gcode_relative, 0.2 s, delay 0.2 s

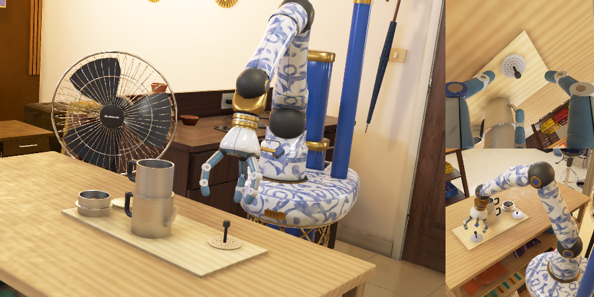R 573 22 118, 32 1 -95, 95 2 32, 94, tips 0 -55 146, 47 28 146, -48 28 146. Base. Camera 1831 441 512, -92 -33 -22, -35 93 10

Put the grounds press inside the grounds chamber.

G91 G1 X0.3 Y-0.3 Z-3.1 A0.0 B0.0 C0.0 S94.5
